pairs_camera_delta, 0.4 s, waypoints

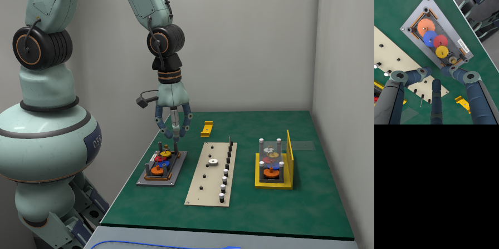R -31 26 947, 8 92 38, -12 -37 92, 20, tips 0 -18 146, 15 9 147, -16 9 147. Base. Camera 475, -8 -92 -38

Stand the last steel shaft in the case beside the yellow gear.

position x=+71 y=-16 z=+18 rotation rx=+1.3 ry=+14.9 rz=+5.7 grip=-19 thumb thumb_x=+0 thumb_y=+8 thumb_z=-3 index index_x=-11 index_y=-7 index_z=-5 middle middle_x=+11 middle_y=-6 middle_z=-5 | base forward=+0 left=+0 turn_left=+0.0
